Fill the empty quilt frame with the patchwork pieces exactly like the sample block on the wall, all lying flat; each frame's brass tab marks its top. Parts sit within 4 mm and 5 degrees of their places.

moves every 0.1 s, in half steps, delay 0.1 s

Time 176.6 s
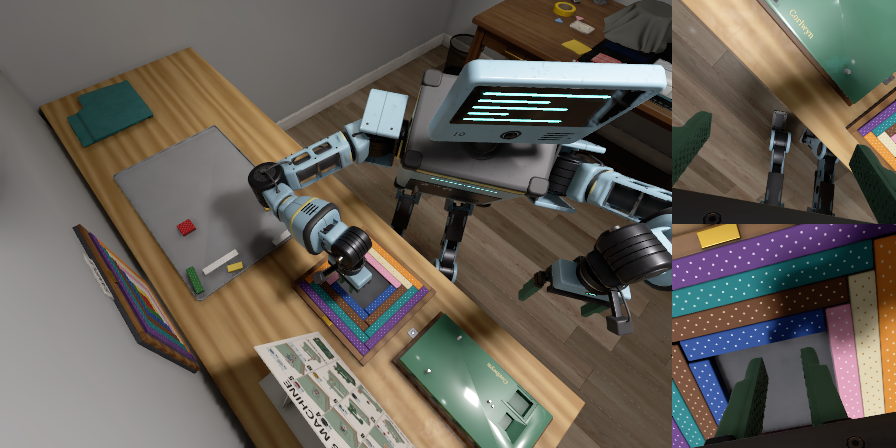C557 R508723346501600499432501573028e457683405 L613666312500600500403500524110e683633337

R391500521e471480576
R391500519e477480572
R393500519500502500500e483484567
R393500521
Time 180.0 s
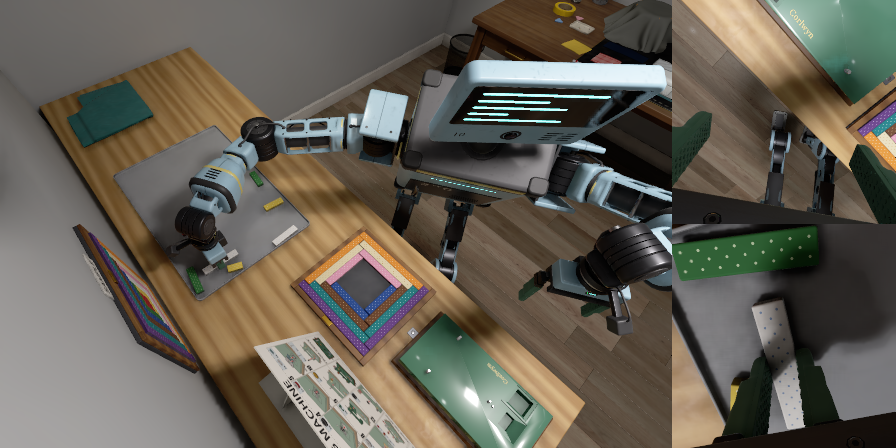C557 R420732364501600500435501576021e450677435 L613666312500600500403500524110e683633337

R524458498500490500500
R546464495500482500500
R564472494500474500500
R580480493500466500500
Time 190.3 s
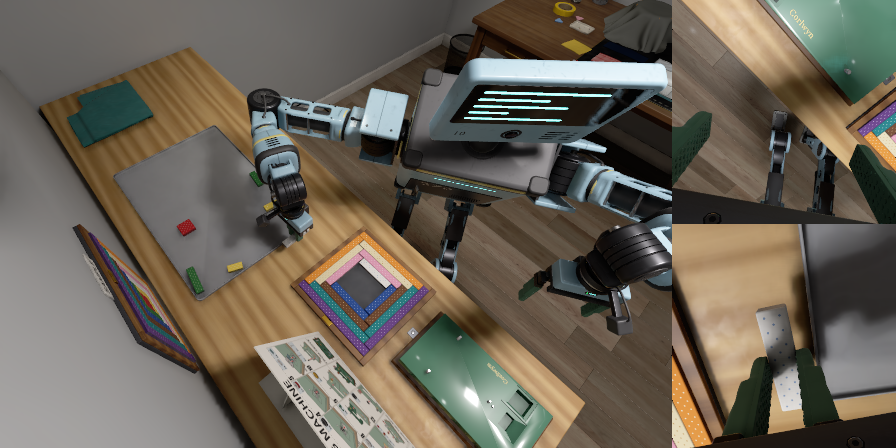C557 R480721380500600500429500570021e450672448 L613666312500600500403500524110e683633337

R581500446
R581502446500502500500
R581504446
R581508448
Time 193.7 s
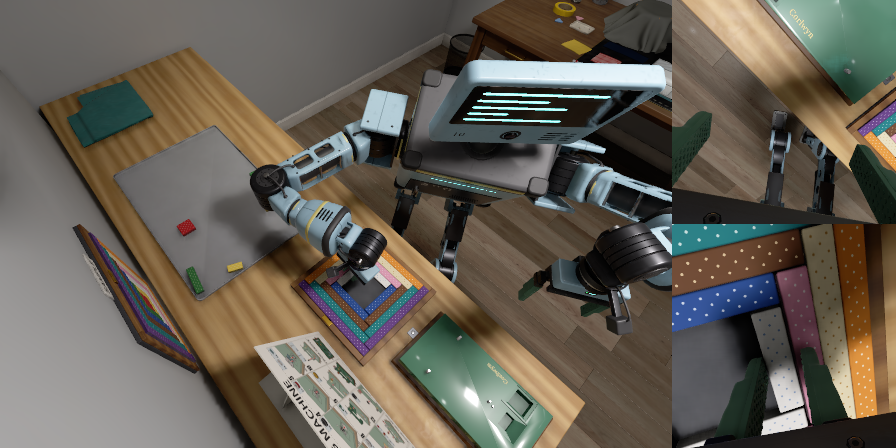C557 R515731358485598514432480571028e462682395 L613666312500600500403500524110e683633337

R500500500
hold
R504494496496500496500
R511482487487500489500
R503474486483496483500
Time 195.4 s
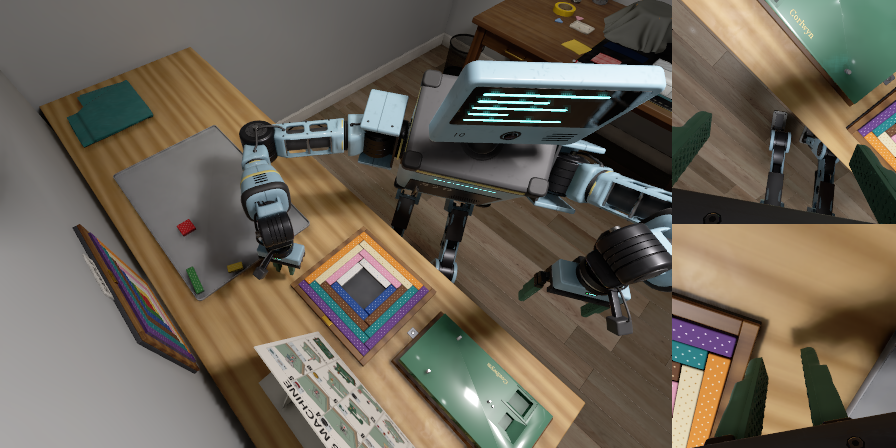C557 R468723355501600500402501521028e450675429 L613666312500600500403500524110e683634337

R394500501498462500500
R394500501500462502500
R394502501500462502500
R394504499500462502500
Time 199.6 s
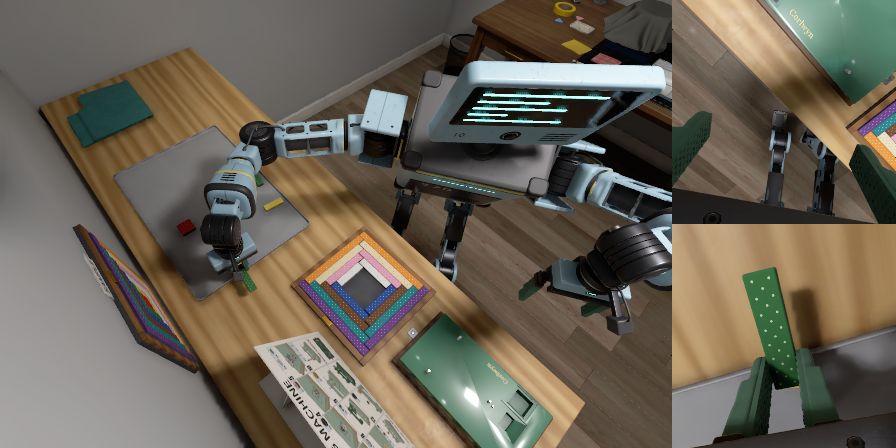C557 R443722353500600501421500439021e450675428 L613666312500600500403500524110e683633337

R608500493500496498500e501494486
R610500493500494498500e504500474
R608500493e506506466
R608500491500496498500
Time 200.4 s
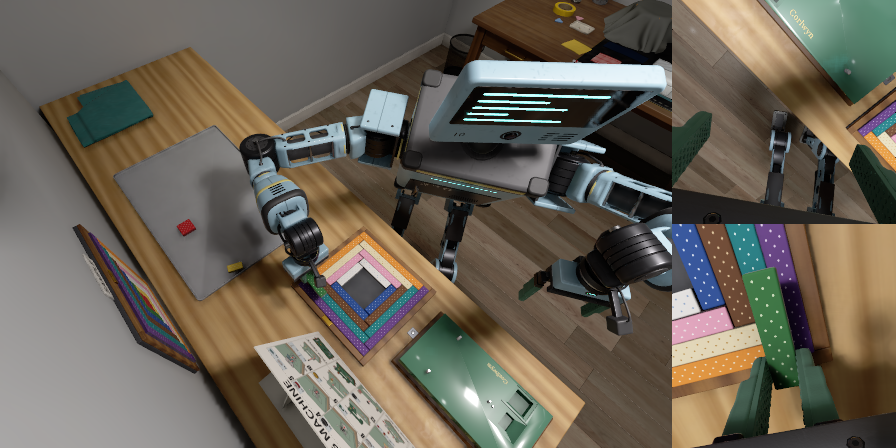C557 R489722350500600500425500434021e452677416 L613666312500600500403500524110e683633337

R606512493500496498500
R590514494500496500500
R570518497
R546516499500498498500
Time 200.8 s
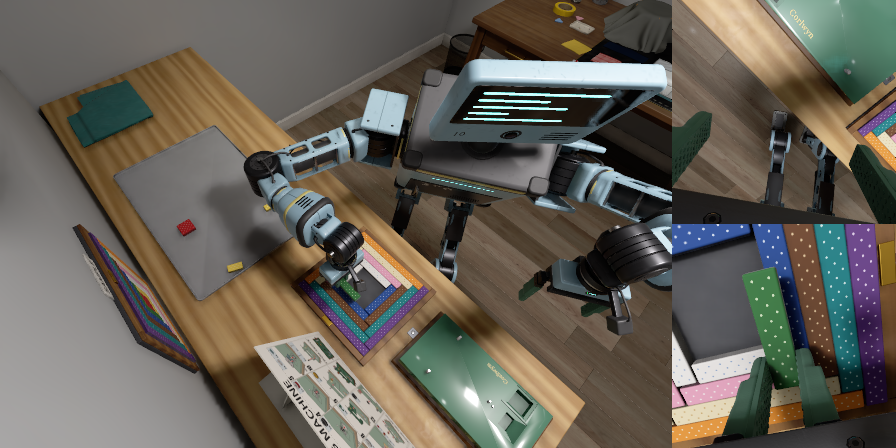C557 R510724348499600500427500432021e457679402 L613666312500600500403500524110e683633337

R524514498500498498500
R508508499
R502502500
hold
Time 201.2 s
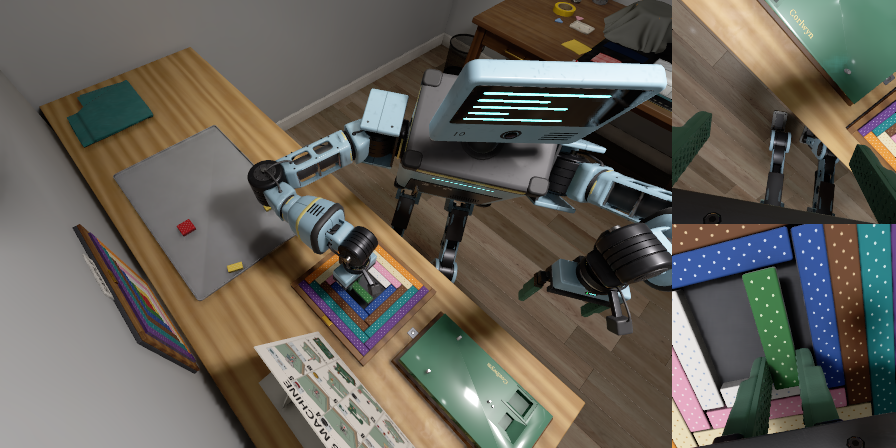C557 R517727348500600500428500431021e460681398 L613666312500600500403500524110e683633337

hold
R500508500
R500518500502500500500
R500526500
R500526500
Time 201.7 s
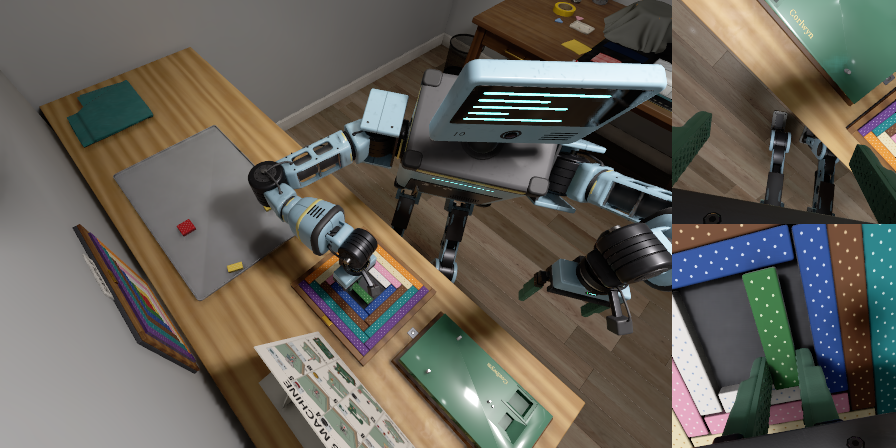C557 R517730348500600501428501431021e460682398 L613666312500600500403500524110e683633337

R500518500
hold
hold
R500500500500500500510
R500500500500500500507
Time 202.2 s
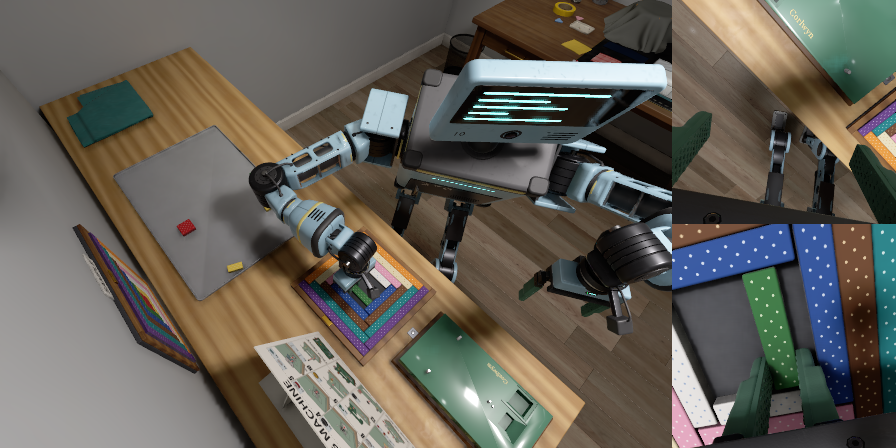C557 R517733348500600501428501431021e460684398 L613666312500600500403500524110e683633337

hold
hold
R509496491492500507500
R526490472483500517500
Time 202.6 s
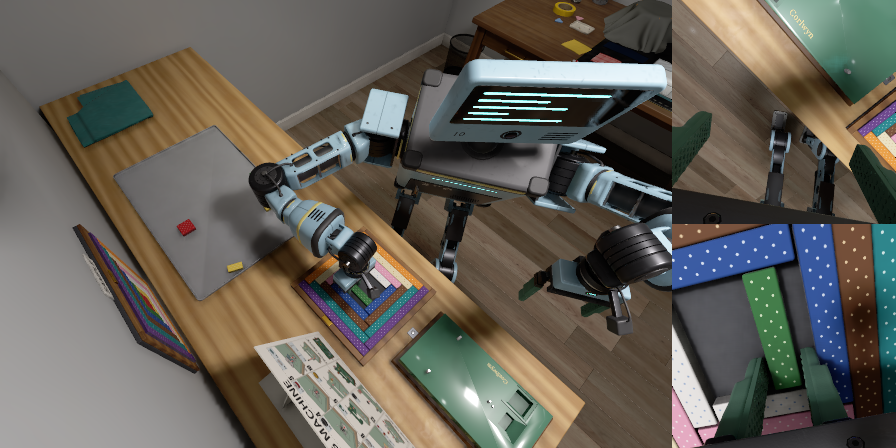C557 R517733348500600501428500431028e461684397 L613666312500600500403500524110e683633337

R526488464479500521500e527488452
R506492472483500519500
R489498481489500513500
R485502487
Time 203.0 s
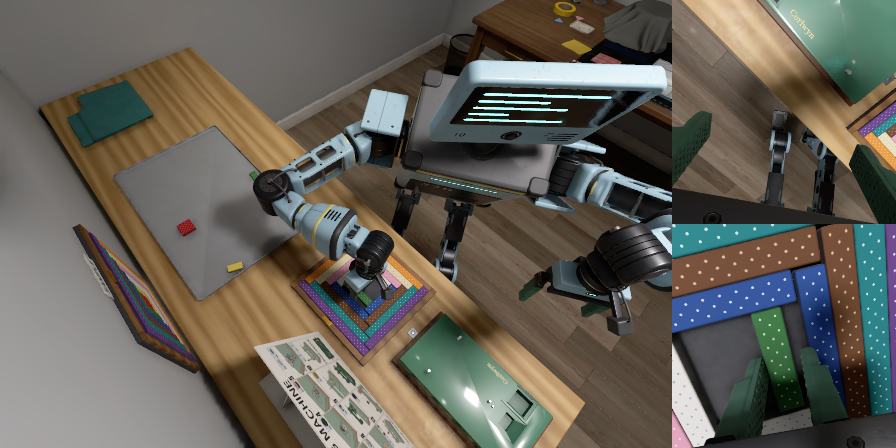C557 R520731342486598488429482432028e464682390 L613666312500600500403500524110e683633337

R489502493
hold
hold
hold
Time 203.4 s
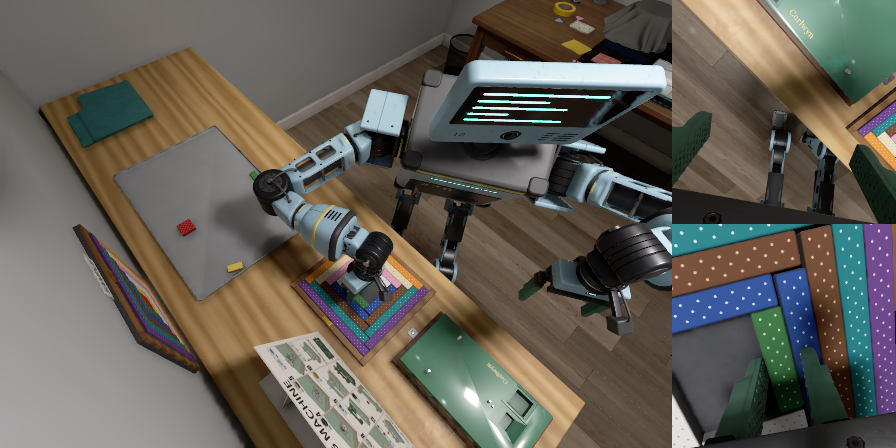C557 R518731340485598487429480432028e464682391 L613666312500600500403500524110e683633337

R509488507507500491500
R515476517515500483500
R502472526517500481500
R480474537515502483500
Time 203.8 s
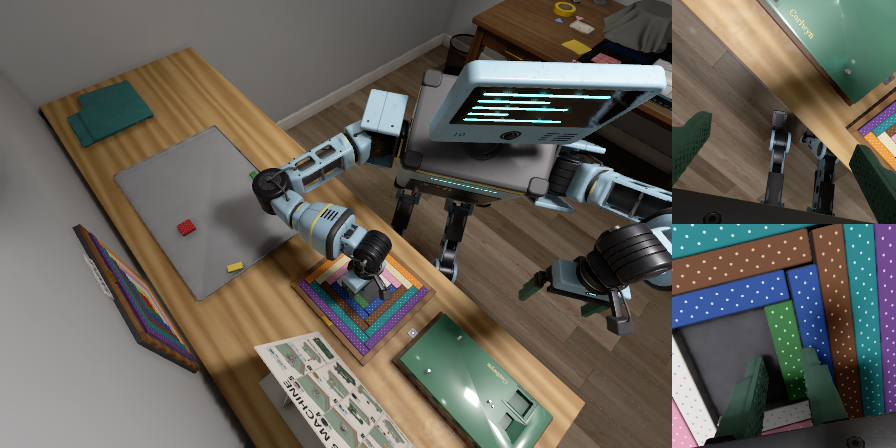C557 R520728343493600494428490431028e464681391 L613666312500600500403500524110e683633337

R460478553509502487500
R444484568505502492500
R435490579
R429494583502504500500
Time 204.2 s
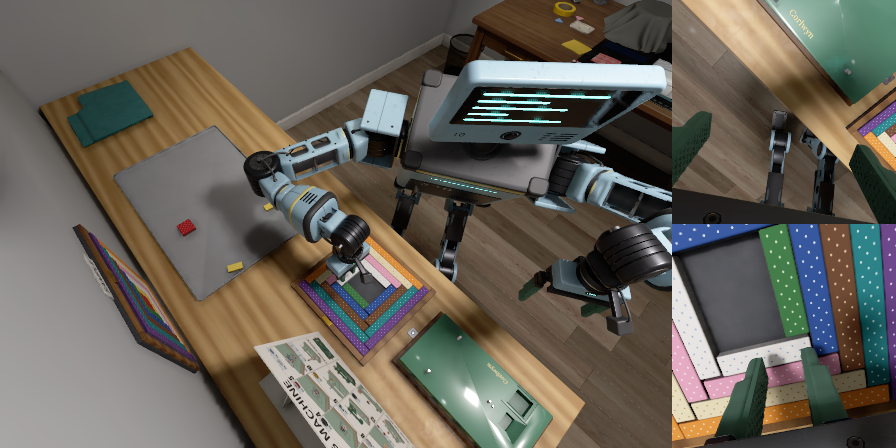C557 R511723355501600500427501432028e456680404 L613666312500600500403500524110e683633337

R427498583
R426498585500504500500
R426500585500504500500
R426500587
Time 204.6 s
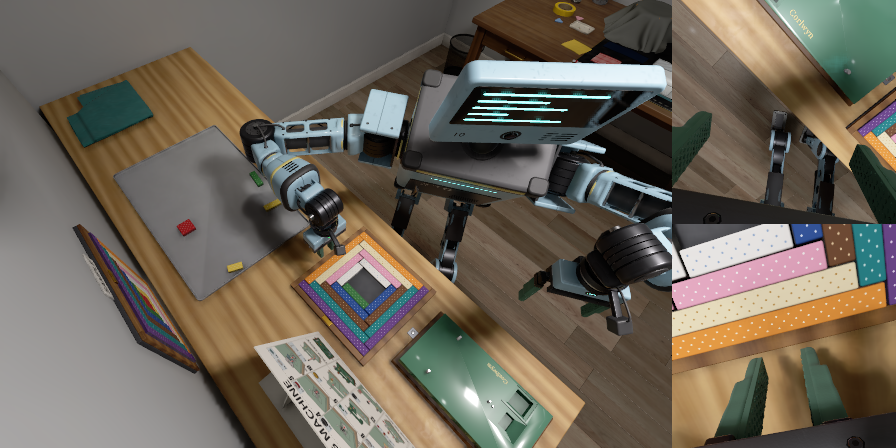C557 R494723376501600500425501434028e450674439 L613666312500600500403500524110e683633337

R426500585502502502500
R426500585500504502500e529470632
R426500585
R426498587500504500500
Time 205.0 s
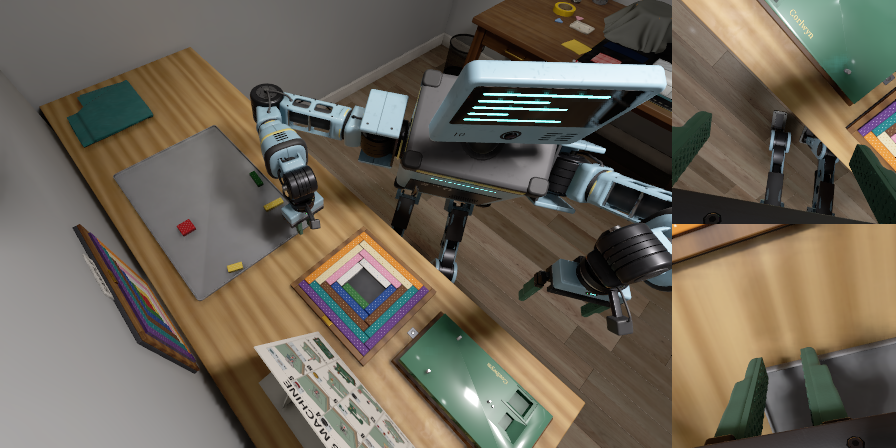C557 R480723392501600500423500436028e453669461 L613666312500600500403500524110e683633337

R426500587
R426500587502504502500e561480596
R426500587e562488586
R428498585500504500500e559492570
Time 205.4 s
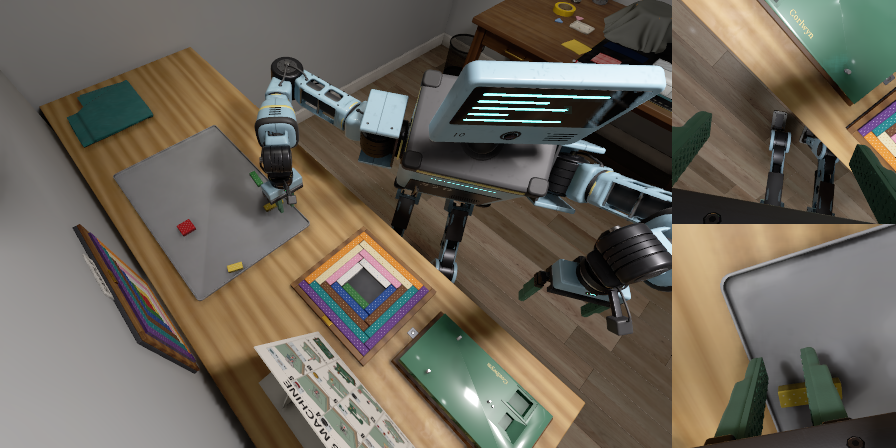C557 R465723411501600500422501438028e465664485 L613666312500600500403500524110e683633337

R428500585500504500500e554492556
R428504587502504502500e549494549
R428508585e543496539
R427512583500502502500e536498530
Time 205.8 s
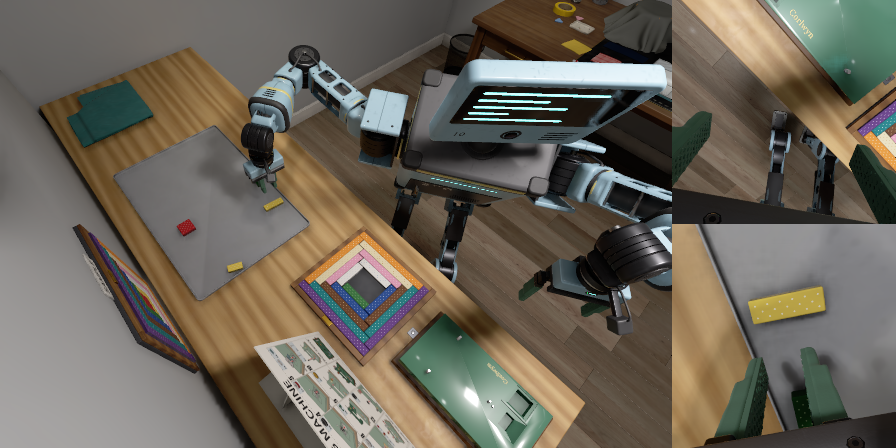C557 R450723429501600500420501440028e478662498 L613666312500600500403500524110e683633337

R439516572e528502522
R454516557502502500500e517504515
R470514536
R483510519500502502500
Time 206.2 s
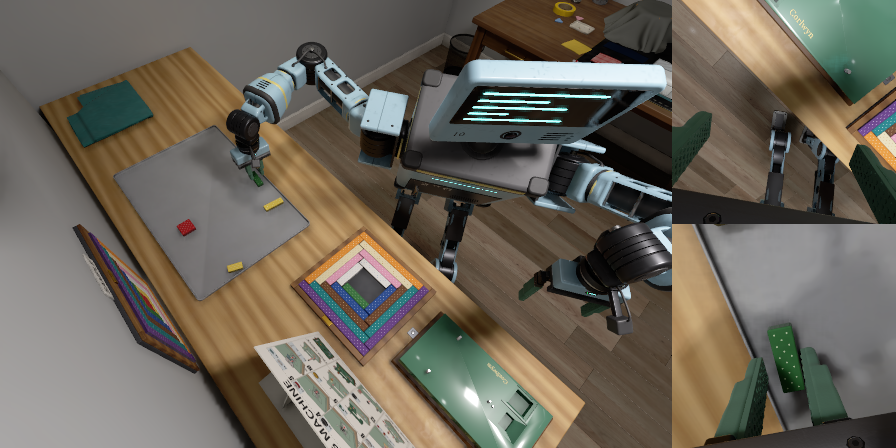C557 R438727444501600500419501441028e484663503 L613666312500600500403500524110e683633337

R492506507
hold
hold
hold
hold
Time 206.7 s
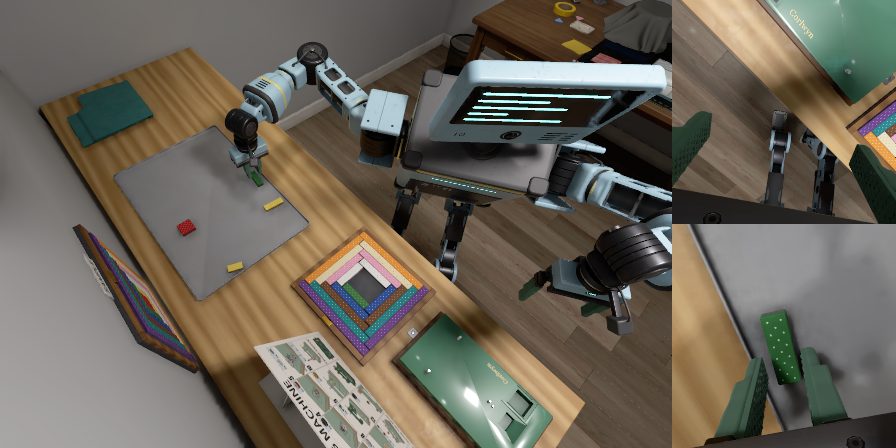C557 R437728445500600500419500441028e484663504 L613666312500600500403500524110e683633337

R502512498
R504526498
R504528498
R502522500
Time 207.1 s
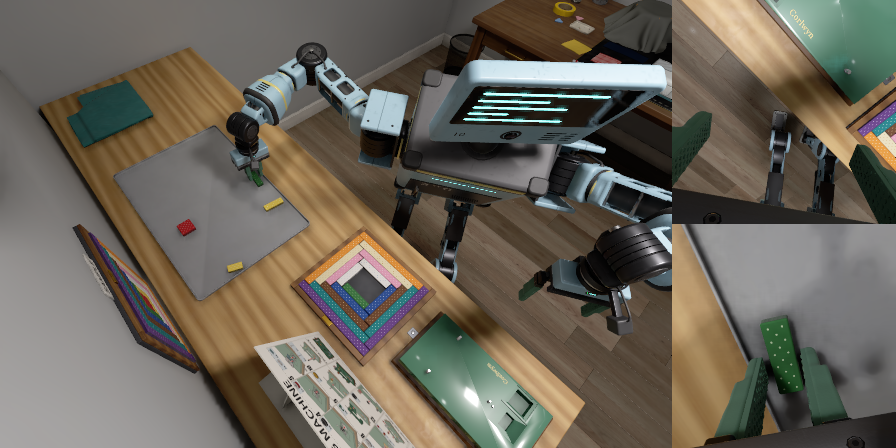C557 R437731445501600500419500441028e484663503 L613666312500600500403500524110e683633337

R500512500
hold
hold
R500500500502500498487
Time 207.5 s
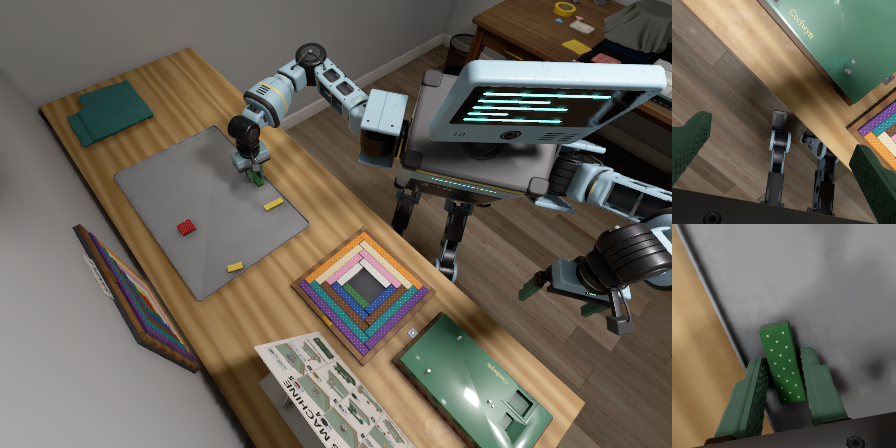C557 R437734445500600500419500441028e484663503 L613666312500600500403500524110e683633337

hold
R500500500500500500500
hold
R500498500500500500492
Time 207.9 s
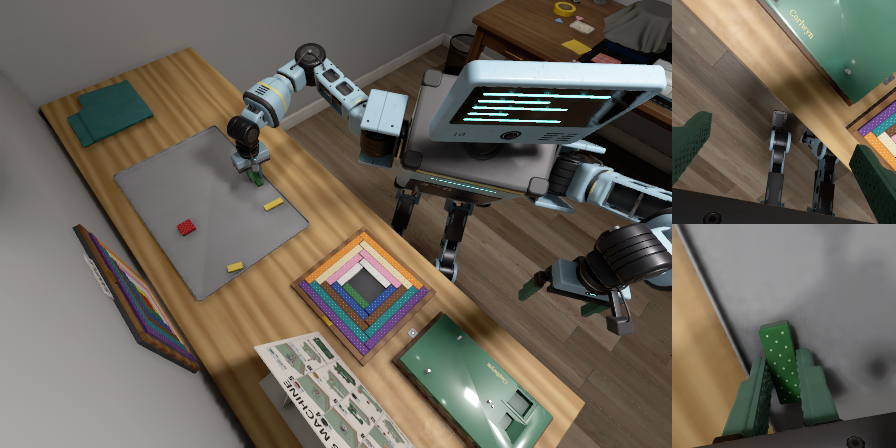C557 R437734445501600500419501441021e483663503 L613666312500600500403500524110e683633337

R500482500
R502466496
R511458483500506500500e500496500
R522460468500512500500
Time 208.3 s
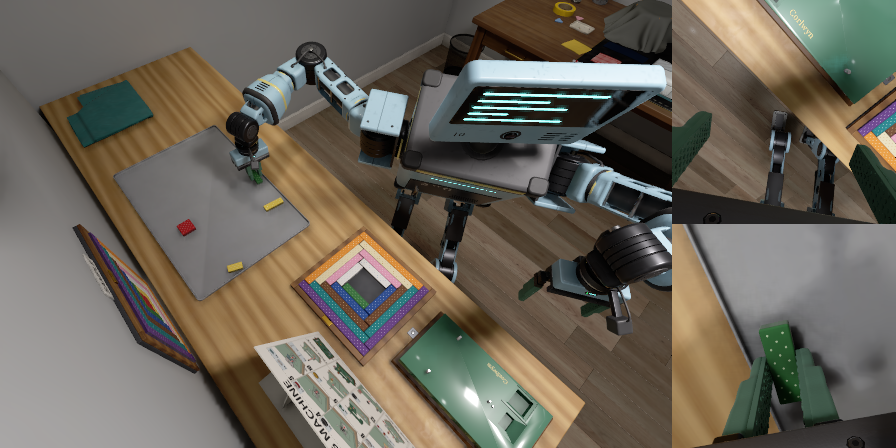C557 R438729444501600501419501442021e483662503 L613666312500600500403500524110e683633337

R535468448500518500500
R548476433500524500500
R557484420500528500500
R560492416498532498500e460506465
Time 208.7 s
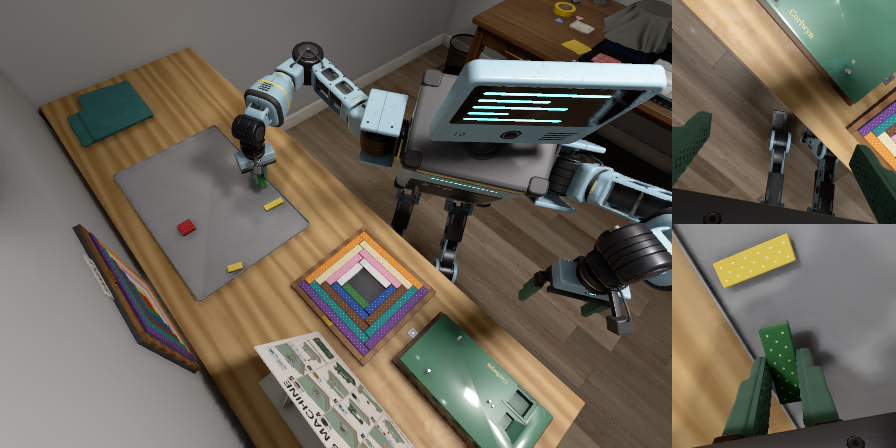C557 R446722432500600501411501455021e480661500 L613666312500600500403500524110e683633337

R564498413498532498500e453510455
R566500415498532500500e450508447
R567500417500532500500e446512438
R569500417500532498500
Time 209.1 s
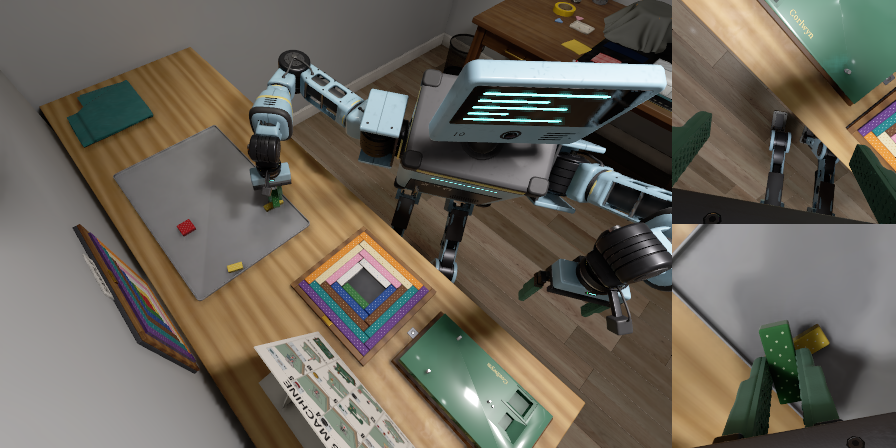C557 R461721412500600500402500480021e467663487 L613666312500600500403500524110e683633337

R571500417500532498500
R571502419498534498500
R573500423498534498500
R575500423500532498500
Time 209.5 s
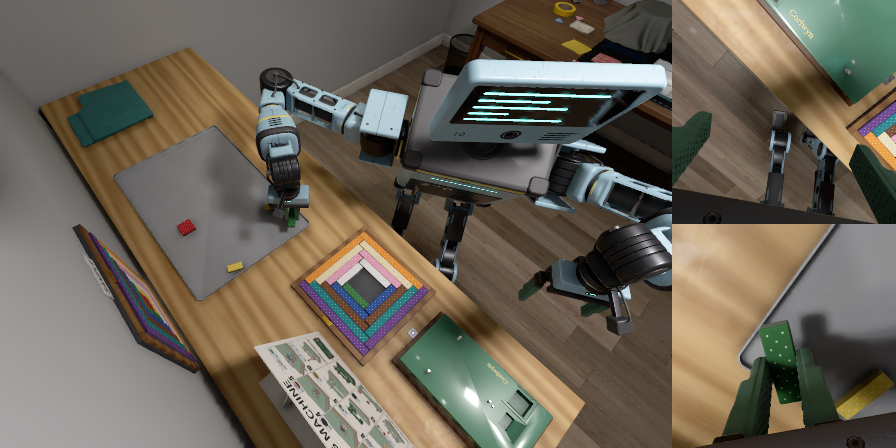C557 R474722396500600500400500501021e459665474 L613666312500600500403500524110e683633337

R573500423500532500500
R575502423500532500500
R577500425500532500500
R579500426500534498500
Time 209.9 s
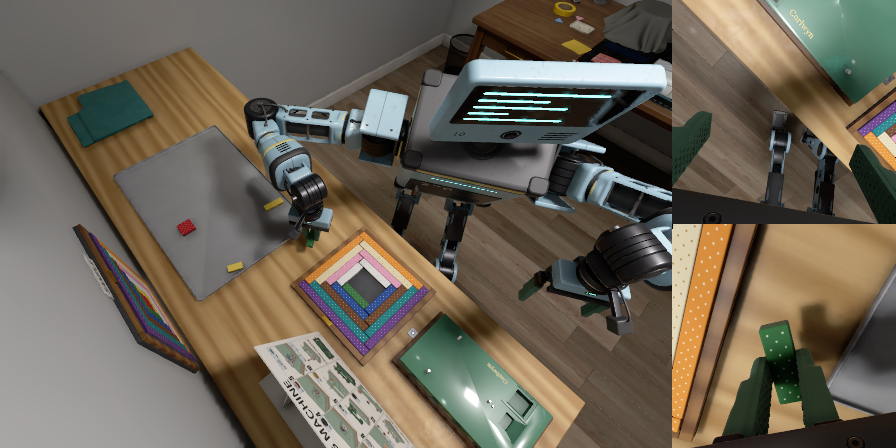C557 R490722380500600500403500524021e450672448 L613666312500600500403500524110e683633337

R579500428500534498500e509524369
R581500430500532500500
R584502432500532500500
R584506432500532500500
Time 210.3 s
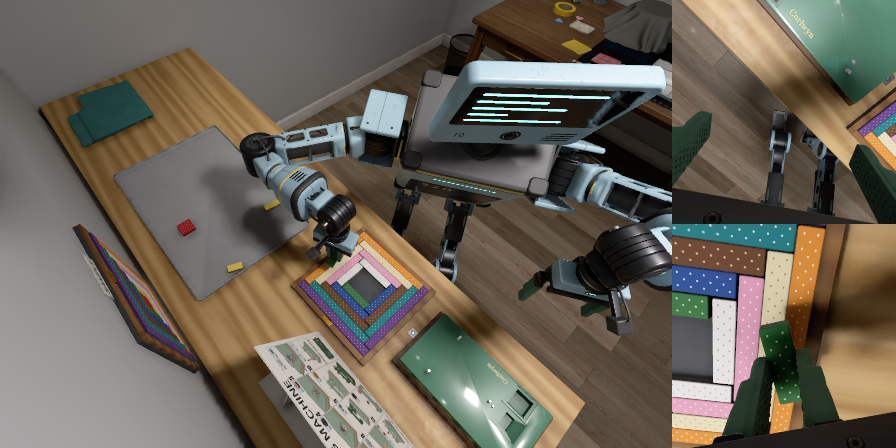C557 R509722362500600500413500549021e453679413 L613666312500600500403500524110e683633337

R584510432500532500500
R582514436500532500500
R571518447500528500500e547508421
R555518460498520498500e538508445
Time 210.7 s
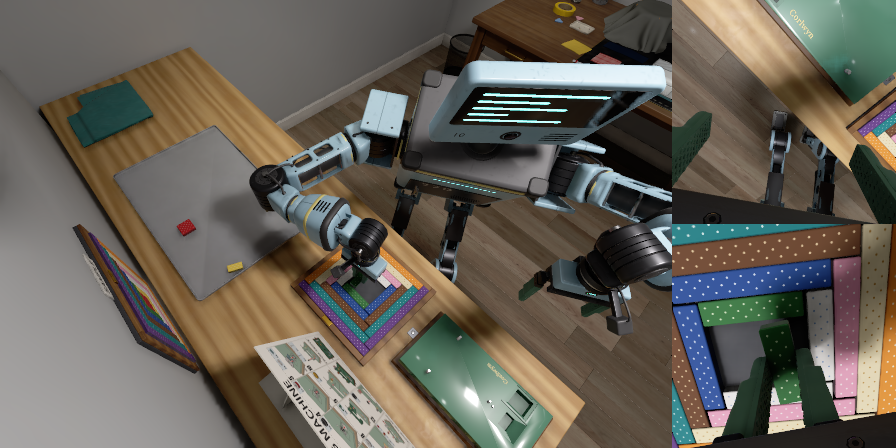C557 R524724350499600501425499566021e461683395 L613666312500600500403500524110e683633337

R534514476498512498500
R519512487500508498500
R508506493500504500500
hold
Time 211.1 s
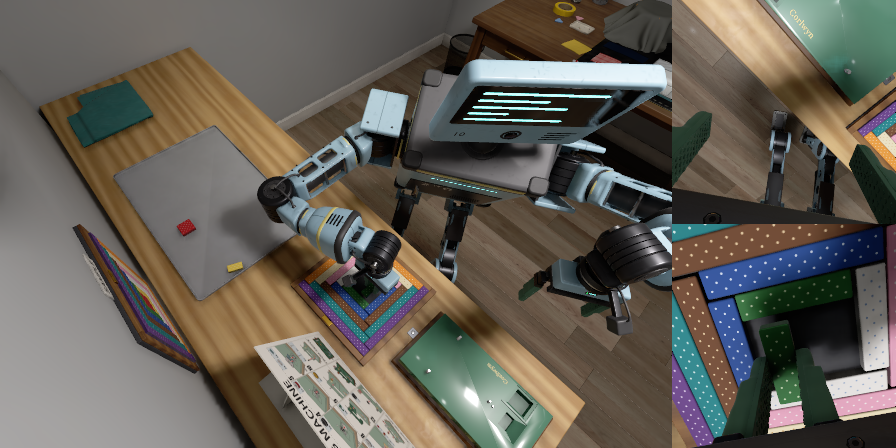C557 R531727345500600500431500572021e468684386 L613666312500600500403500524110e683633337

hold
hold
R498508500
R498518500
R498524500
